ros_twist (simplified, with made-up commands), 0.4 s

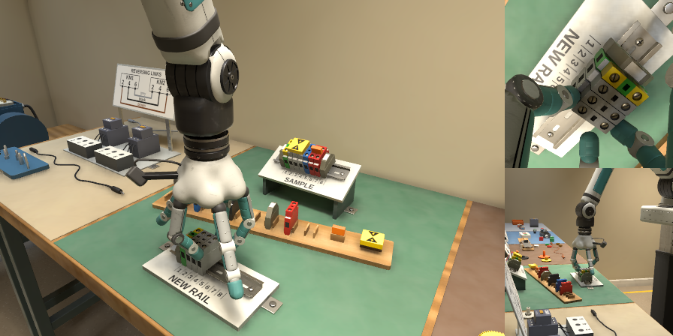R 538 -87 907, 1 1 -100, 80 -61 0, 36, tips 0 -26 146, 103 -33 138, 15 23 146, -14 19 146, -106 -34 136. Camera 144 -244 1220, 89 21 -41, 23 -97 -1

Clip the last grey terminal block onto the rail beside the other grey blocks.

twist: {linear: {x: 0.008, y: 0.000, z: 0.041}, angular: {x: 0.00, y: 0.00, z: 0.00}}
gripper: {position: 0.021}
thumb: {thumb_x: 0.000, thumb_y: 0.000, thumb_z: 0.000}
index: {index_x: 0.000, index_y: 0.000, index_z: 0.000}
middle: {middle_x: 0.000, middle_y: 0.000, middle_z: 0.000}
ring: {ring_x: 0.000, ring_y: 0.000, ring_z: 0.000}
little: {little_x: 0.000, little_y: 0.000, little_z: 0.000}
